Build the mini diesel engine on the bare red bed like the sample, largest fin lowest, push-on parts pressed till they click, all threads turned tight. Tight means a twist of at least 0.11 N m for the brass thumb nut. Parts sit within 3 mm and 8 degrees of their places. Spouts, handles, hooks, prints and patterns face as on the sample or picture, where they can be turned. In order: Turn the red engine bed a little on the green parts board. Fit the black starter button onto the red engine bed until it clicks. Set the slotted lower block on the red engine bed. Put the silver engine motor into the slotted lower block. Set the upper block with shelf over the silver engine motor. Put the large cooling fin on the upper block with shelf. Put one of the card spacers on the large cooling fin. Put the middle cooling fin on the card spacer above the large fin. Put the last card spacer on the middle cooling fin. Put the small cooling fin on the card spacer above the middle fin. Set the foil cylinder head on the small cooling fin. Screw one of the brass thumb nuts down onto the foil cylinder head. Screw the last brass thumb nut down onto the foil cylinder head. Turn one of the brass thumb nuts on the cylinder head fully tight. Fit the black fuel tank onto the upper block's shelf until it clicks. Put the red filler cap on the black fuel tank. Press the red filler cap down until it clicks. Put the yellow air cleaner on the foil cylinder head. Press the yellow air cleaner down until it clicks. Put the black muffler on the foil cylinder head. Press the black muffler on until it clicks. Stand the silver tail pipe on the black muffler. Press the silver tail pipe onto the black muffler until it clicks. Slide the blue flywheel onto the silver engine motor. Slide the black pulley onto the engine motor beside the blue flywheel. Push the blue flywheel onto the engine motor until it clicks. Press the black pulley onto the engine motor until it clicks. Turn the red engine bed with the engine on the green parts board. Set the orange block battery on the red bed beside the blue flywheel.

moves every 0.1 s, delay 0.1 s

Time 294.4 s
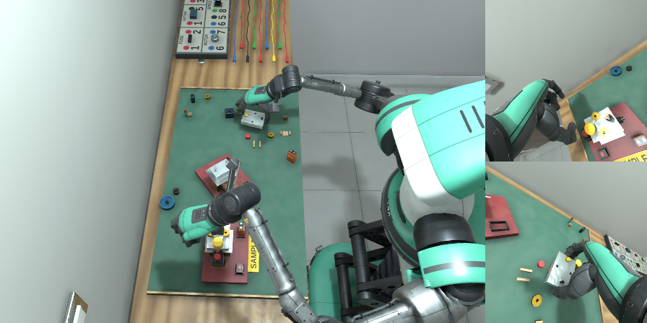C556 R506772483499600501406499535069t516506625i524590625m506591625r490543556l478542551e603763495 L470738361501600500600499498038t515490614i515417615m506457574r490459566l478461560e539723296

hold
hold
hold
R500494498
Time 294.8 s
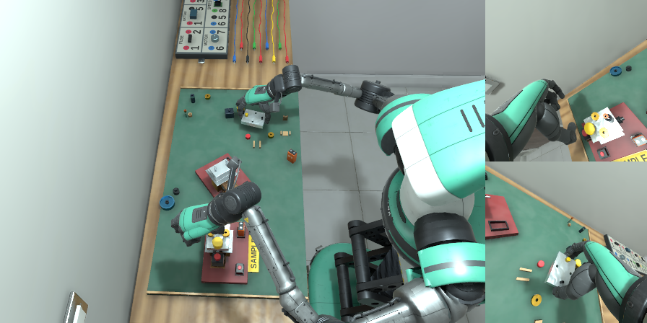C556 R506772484499600500406499535069t516506625i524590625m506591625r490543556l478542551e603763495 L470738361501600500600499498038t515490614i515417615m506457574r490459566l478461560e539723296

R499488496500499500500
R496480490500493500500
R493477483500486500500
R491478479500478500500
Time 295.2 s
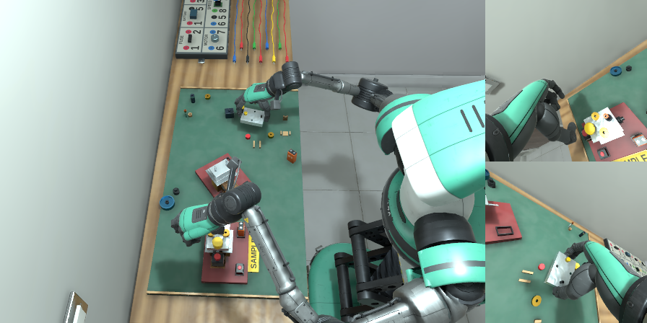C556 R504765480499600501403499526069t516506625i524590625m506591625r490543556l478542551e598760496 L470738361501600500600499498038t515490614i515417615m506457574r490459566l478461560e539723296

R490483479500472500500
R491486479499469500500
R491488479499469500500
R491489479500469500500
